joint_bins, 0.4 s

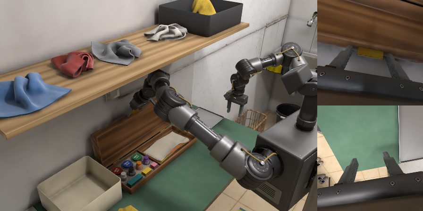R joints 122 26 -119 106 -69 23 65, 519 -216 161, 0 0 -100, 98 19 0, 60. L joints 115 19 -117 59 -65 4 -38, 772 283 243, 54 10 -84, -19 98 0, 80. Torso joints 666. Base. Camera -331 991 1060, 67 -53 -52, -62 -79 0

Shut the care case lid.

128 128 128 128 128 128 128 139 127 127 128 126 129 128 127 186 128 128 128 128
